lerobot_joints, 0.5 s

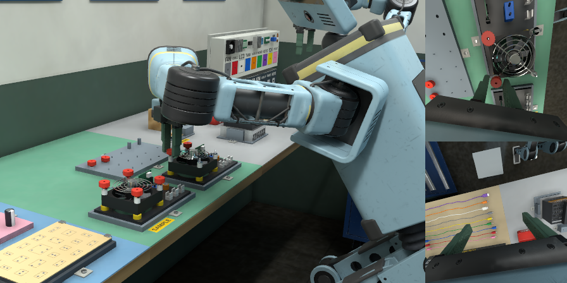R joints 45 126 3 103 128 -96 12, 376 -480 275, 0 0 -100, 0 100 0, 110. L joints 139 59 -98 117 -81 91 -54, 463 277 82, 0 0 -100, -93 38 0, 30. Torso joints 299. Base. Camera -185 1335 470, 43 -86 -28, -89 -46 4
{"right_j1.pos": 44.9, "right_j2.pos": 125.7, "right_j3.pos": 3.4, "right_j4.pos": 102.6, "right_j5.pos": 127.8, "right_j6.pos": -96.0, "right_j7.pos": 12.2, "right_grip.pos": 100, "left_j1.pos": 139.2, "left_j2.pos": 58.6, "left_j3.pos": -98.3, "left_j4.pos": 117.2, "left_j5.pos": -81.1, "left_j6.pos": 90.7, "left_j7.pos": -54.0, "left_grip.pos": 27, "t1.pos": 299.4, "forward.pos": 0.0, "left.pos": 0.0, "turn_left.pos": 0.0}

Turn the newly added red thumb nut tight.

{"right_j1.pos": 45.2, "right_j2.pos": 126.1, "right_j3.pos": 3.8, "right_j4.pos": 102.0, "right_j5.pos": 128.3, "right_j6.pos": -96.6, "right_j7.pos": 11.9, "right_grip.pos": 100, "left_j1.pos": 144.2, "left_j2.pos": 58.1, "left_j3.pos": -103.1, "left_j4.pos": 117.1, "left_j5.pos": -79.1, "left_j6.pos": 89.0, "left_j7.pos": 11.2, "left_grip.pos": 27, "t1.pos": 292.5, "forward.pos": -0.1, "left.pos": 0.0, "turn_left.pos": 0.0}
